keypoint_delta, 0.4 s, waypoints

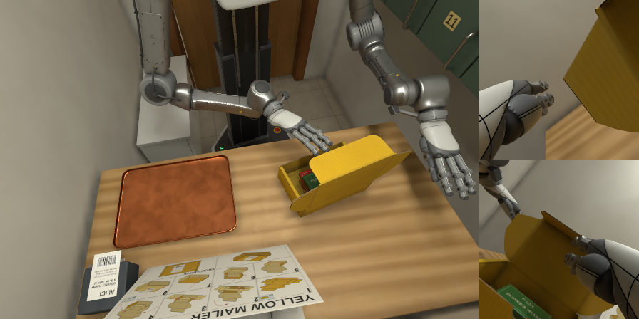R 165 630 418, 38 74 -55, 42 -67 -61, 39, tips 30 105 101, 29 155 105, 5 166 110, -18 152 109. L 479 624 313, 3 91 -41, -6 42 91, 38, tips 30 -105 101, 28 -152 109, 5 -166 110, -19 -156 105. Base. Camera 751, -6 85 52, 100 7 0

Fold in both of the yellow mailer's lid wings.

R422475455483510519483526517t500499500i500500500m500500500r499503496 L500500500500498495499502504t500500500i500497496m500500500r500500500 B500500500
